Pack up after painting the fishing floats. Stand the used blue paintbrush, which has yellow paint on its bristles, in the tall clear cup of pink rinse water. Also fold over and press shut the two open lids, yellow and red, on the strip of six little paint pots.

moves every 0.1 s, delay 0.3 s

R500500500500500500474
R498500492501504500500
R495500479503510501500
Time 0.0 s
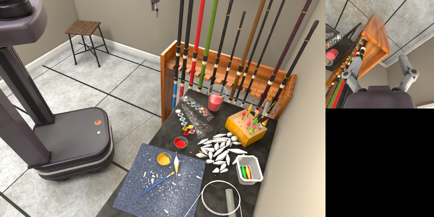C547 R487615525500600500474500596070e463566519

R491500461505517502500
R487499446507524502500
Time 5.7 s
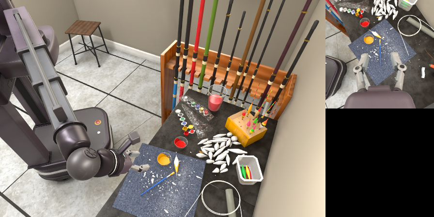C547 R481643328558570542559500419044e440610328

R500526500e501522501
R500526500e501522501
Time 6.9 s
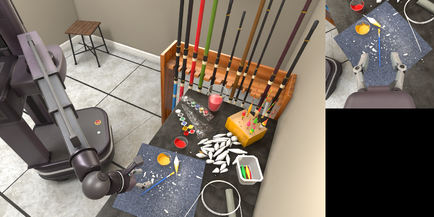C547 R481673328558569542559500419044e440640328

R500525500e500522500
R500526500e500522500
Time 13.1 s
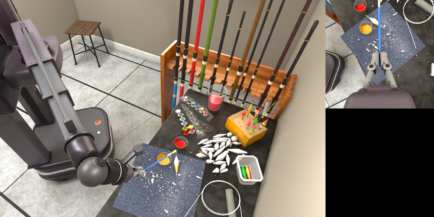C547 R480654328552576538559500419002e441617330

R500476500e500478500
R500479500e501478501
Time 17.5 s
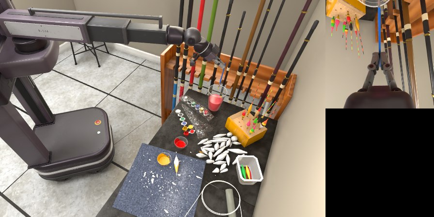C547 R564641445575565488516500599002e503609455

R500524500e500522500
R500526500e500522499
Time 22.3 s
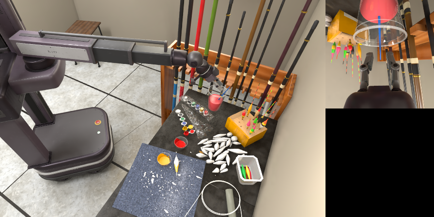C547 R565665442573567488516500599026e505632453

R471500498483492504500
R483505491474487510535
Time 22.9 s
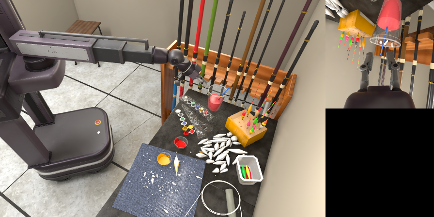C547 R547664441572566479496534594032e487632456

R488505483470484520500
R487504482471484522500
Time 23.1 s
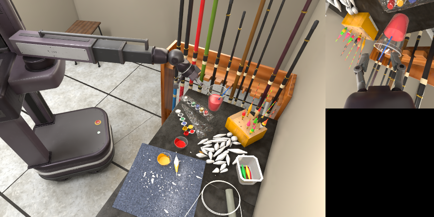C547 R545665437567569472479554582055e488632455

R486502482472484523500
R486501481473484525500
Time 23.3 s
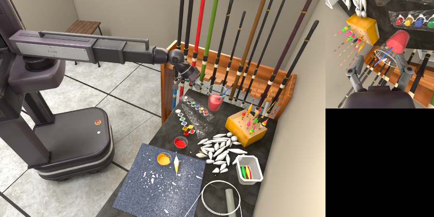C547 R541666433559571462457568559061e488632455

R485499481473485526500
R484497480474486527500
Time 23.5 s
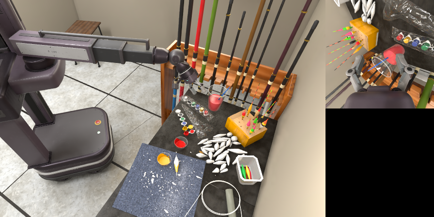C547 R539667429553572455443569544061e489632455

R483494481476487529500
R483492481477488530500
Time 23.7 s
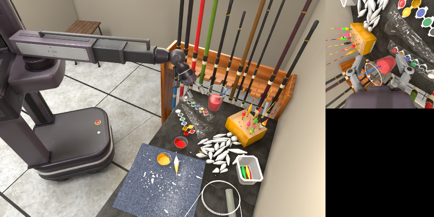C547 R536667425545571446426563522061e490632456

R482490481478488531500
R483490483481490529500
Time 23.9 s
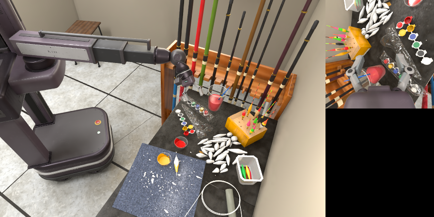C547 R532666421536569437413548504061e491632456

R487490488486494524500
R492493493491497516500
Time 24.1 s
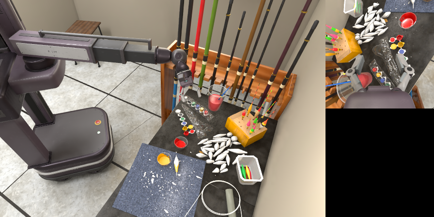C547 R528664417526565429404526489061e491632456

R496497497496499507500
R499499499
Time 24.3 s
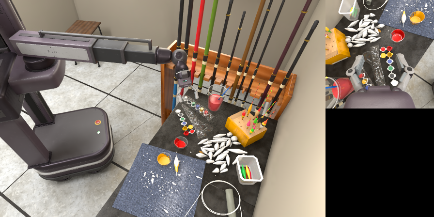C547 R525661414518561423402506482061e492632456

R500500500500500500500
hold
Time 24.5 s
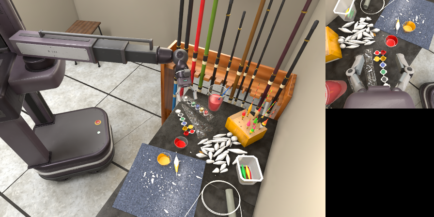C547 R524661413515559421402500481061e493632456

hold
R500501500
R500505500e500505500
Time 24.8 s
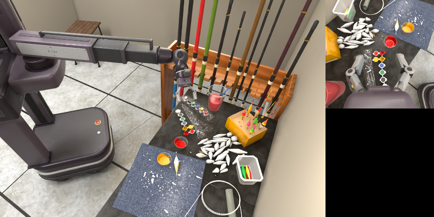C547 R524661413515559421402499481061e493632456

R500512500e500512500
R501519500e500518499
R501525500e500522498
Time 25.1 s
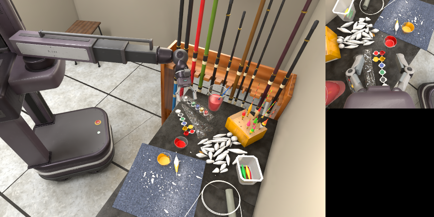C547 R524662413515559421402499481061e493633456

R500529500e500522497
R500528500e500522498
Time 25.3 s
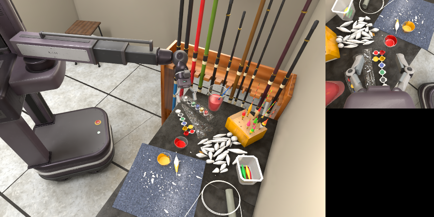C547 R524664413515559421402500481061e493637456

R500526500e500522499
R500525500e500522500
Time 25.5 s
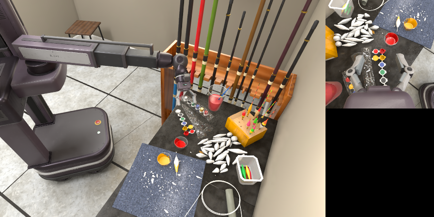C547 R524670413515560421402500481061e493642455

R500526500e499522500
R500526500e500522500
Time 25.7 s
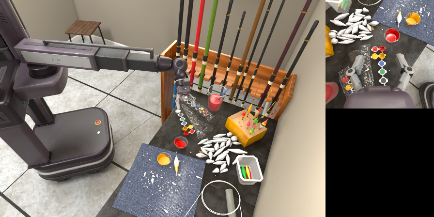C547 R524675413515561422402500481061e493647455

R500525500e500522500
R500525500e500522500
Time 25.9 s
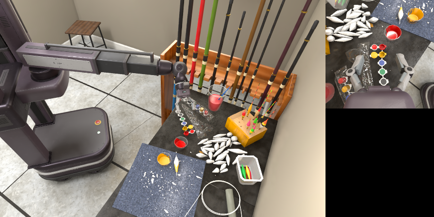C547 R524680413515561422402500481061e493652455

R500525500e500522500
R500522500e499522501
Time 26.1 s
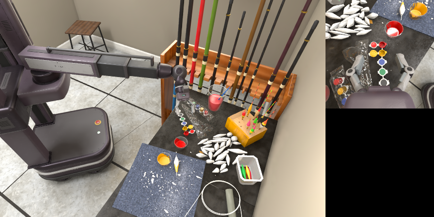C547 R524686413515561422402500481061e493657455

R500517500e499519502
hold
